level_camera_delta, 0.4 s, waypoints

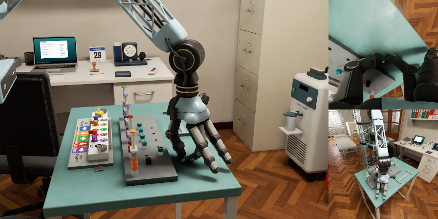R 60 442 856, 1 100 0, 74 -1 -67, 13, tips 0 -19 175, 30 118 162, 0 17 177, -30 116 164. Camera 466, 0 34 94, 100 1 0

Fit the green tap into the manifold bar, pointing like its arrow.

R507501499500467500498t500501500i500502499m500499500r500504496
